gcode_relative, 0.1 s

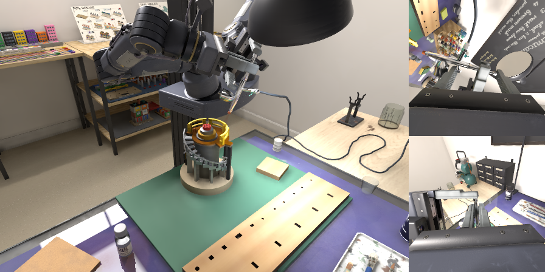R 449 -471 325, 67 65 -35, 66 -74 -10, 9. L 431 -474 319, 59 -80 -11, 46 23 86, 84. Base. Camera 722 -985 488, -53 68 -51, 79 62 0

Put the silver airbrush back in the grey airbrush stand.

T1 G91 G1 X1.7 Y-2.2 Z-0.1 A0.0 B0.0 C0.0 S0.0
T2 G91 G1 X1.7 Y-2.2 Z-0.1 A0.0 B0.0 C0.0 S79.8
